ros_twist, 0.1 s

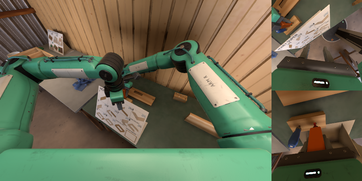R 594 95 980, -22 13 -97, -51 -86 0, 42. L 375 80 1187, 0 0 -100, -98 -22 0, 48. Base. Head 0 50. Camera 134 2 1571, 64 0 -77, 0 -100 0

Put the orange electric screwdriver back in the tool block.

right_twist: {linear: {x: -0.004, y: -0.008, z: -0.054}, angular: {x: 0.00, y: 0.00, z: 0.00}}
right_gripper: {position: 0.032}
left_twist: {linear: {x: 0.000, y: 0.000, z: 0.000}, angular: {x: 0.00, y: 0.00, z: 0.00}}
left_gripper: {position: 0.048}
cmd_vel: {linear: {x: 0.000, y: 0.000}, angular: {z: 0.00}}
head: {pan: 0.00, tilt: 0.00}
